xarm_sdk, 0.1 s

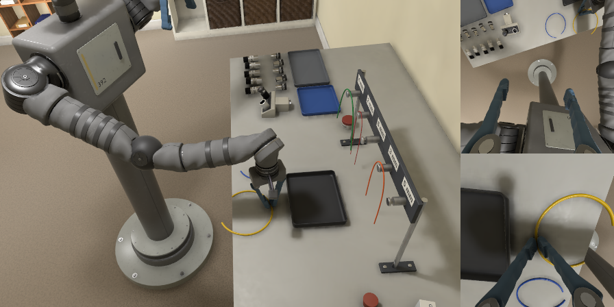R 674 -66 813, 1 1 -100, -73 -68 -1, 3. L 303 155 1275, 0 0 -100, 2 -100 0, 124. Camera 969 -689 1752, -39 58 -71, 88 46 -11
right.set_servo_cartesian([673.9, -65.8, 813.0, -179.2, -0.3, -47.1])
right.set_gripper_position(22)
left.set_servo_cartesian([303.2, 154.6, 1274.9, 179.9, 0.0, 1.2])
left.set_gripper_position(850)

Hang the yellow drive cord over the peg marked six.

right.set_servo_cartesian([674.1, -65.9, 827.1, -171.6, -2.2, -47.3])
right.set_gripper_position(0)
left.set_servo_cartesian([303.1, 154.5, 1274.9, 179.9, 0.0, 1.2])
